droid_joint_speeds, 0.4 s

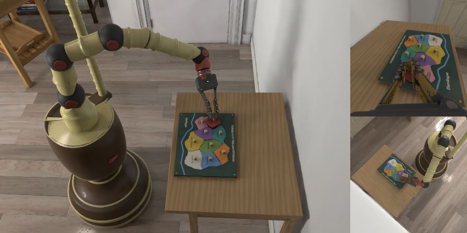R joints -53 6 62 55 122 -71 118, 578 365 65, 64 -48 -59, -60 -80 1, 13. Torso joints 46. Camera 1145 -432 1239, -46 45 -77, 76 65 -8

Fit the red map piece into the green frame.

[0.01, -0.01, 0.01, 0.01, 0.01, 0.03, 0.02, 1.00, 0.000]
